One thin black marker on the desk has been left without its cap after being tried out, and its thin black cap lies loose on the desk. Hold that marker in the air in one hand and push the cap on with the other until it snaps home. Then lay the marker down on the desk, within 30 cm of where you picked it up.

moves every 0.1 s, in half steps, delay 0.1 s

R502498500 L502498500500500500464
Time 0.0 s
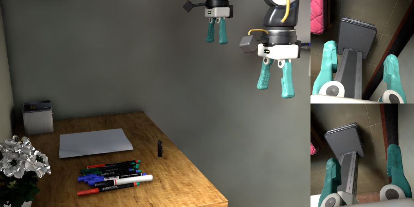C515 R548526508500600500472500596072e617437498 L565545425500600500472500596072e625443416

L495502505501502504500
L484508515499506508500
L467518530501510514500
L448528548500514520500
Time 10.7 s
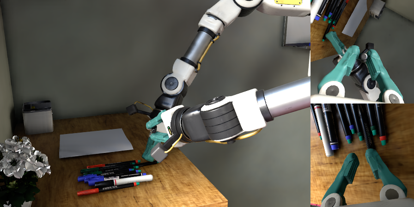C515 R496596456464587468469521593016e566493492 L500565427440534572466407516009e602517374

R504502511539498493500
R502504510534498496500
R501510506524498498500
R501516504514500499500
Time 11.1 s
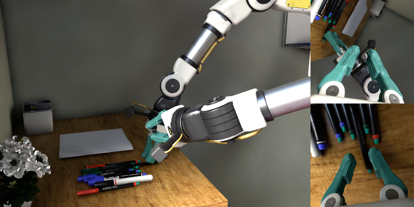C515 R496597458467594486468503595020e568493477 L500565427440534572466407516009e602517374

R503522504
R502516502502500500500
hold
hold
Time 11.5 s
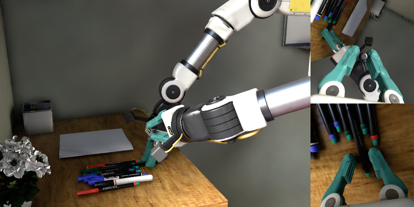C515 R496600459468594489468500595020e568496475 L500565427440534572466407516009e602517374

R504504499500500500490
R504504499500500500490
R504504499500500500490
hold
hold
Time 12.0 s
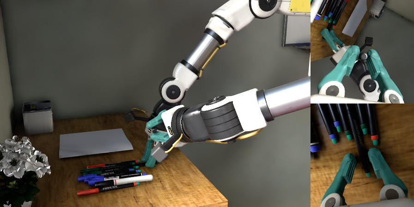C515 R496600458467594489468500595010e568496475 L500565427440534572466407516009e602517374

R500502502500500500490
hold
hold
hold
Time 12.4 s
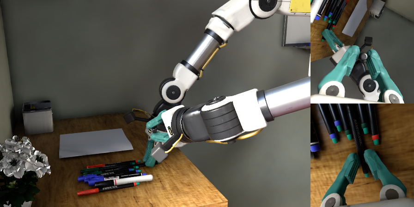C515 R496600458468594489468500595007e568496475 L500565427440534572466407516009e602517374

hold
R502484502
R503466504500498500500
R503448504501486504500
R505444507499474506500
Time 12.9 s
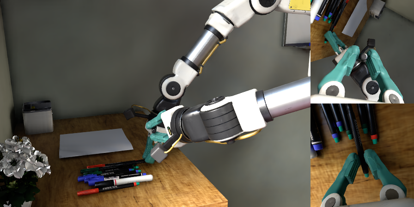C515 R496595459467594488465499594007e569491476 L500565427440534572466407516009e602517374

R506452509499466508500
R506464509499462508500
R506472509500460510500
R506474511500458510500
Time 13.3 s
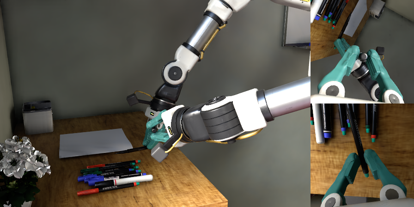C515 R497587460465592480444497583007e568483485 L500565427440534572466407516009e602517374

R508474511500458510500
R508474511498458511500
R508474511498460511500
R508474511500460510500
